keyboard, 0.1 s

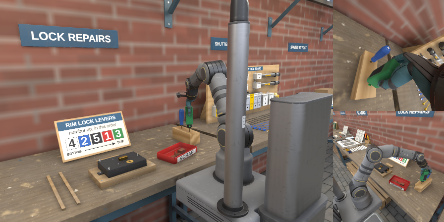R 125 289 1322, 0 100 0, 1 0 100, 37, tips 13 13 105, 20 62 105, 6 63 105. Base. Camera 1352, -1 20 98, 100 3 0

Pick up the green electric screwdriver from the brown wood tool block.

> r16 q3 x15
